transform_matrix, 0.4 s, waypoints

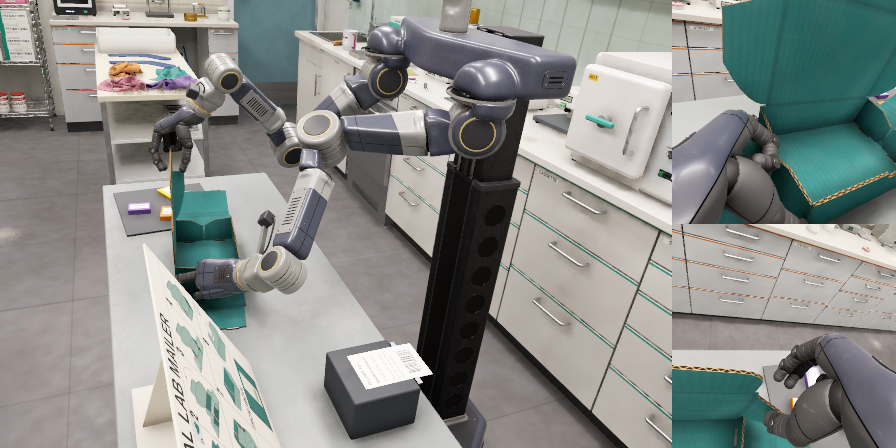R 617 -139 1051, 7 22 -97, 87 -48 -5, 32, tips 15 23 125, 24 70 125, 7 70 125, -10 40 66, -21 39 59. L 561 88 890, -9 -75 -65, -98 19 -8, 85, tips 15 12 122, 21 -42 64, -3 -134 118, -10 -38 59, -24 -74 109. Base. Camera 692 1060 1519, -33 -83 -46, -94 34 7
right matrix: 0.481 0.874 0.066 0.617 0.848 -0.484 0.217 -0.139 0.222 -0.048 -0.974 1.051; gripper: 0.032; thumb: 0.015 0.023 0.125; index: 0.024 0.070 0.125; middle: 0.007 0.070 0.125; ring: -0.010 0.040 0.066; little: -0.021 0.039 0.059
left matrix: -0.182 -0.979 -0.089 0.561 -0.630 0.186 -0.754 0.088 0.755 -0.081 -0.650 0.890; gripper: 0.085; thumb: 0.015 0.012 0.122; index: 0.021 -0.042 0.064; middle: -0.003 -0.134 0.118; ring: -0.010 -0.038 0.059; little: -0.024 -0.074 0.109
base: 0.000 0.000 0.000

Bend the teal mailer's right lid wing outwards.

right matrix: 0.479 0.875 0.073 0.616 0.849 -0.483 0.213 -0.139 0.222 -0.041 -0.974 1.027; middle: 0.006 0.071 0.125; ring: -0.009 0.040 0.065
left matrix: -0.172 -0.980 -0.104 0.559 -0.625 0.190 -0.757 0.087 0.761 -0.065 -0.645 0.885; gripper: 0.071; thumb: 0.013 0.009 0.123; index: 0.020 -0.041 0.064; middle: -0.001 -0.124 0.123; little: -0.034 -0.078 0.109
